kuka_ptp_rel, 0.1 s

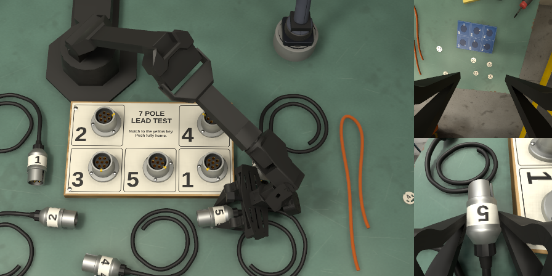R joints 50 48 64 -29 95 -42, 429 -181 16, 11 -62 -78, -99 -12 -5, 40. L joints -1 -2 82 3 102 1, 397 469 283, -2 -5 -100, -3 100 -5, 66. Camera 842 -258 1405, -39 3 -92, 1 100 3

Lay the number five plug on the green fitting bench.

R: PTP_REL {A1 0.00, A2 0.14, A3 0.03, A4 0.06, A5 -0.35, A6 0.05}
R: GRIP(55.6)
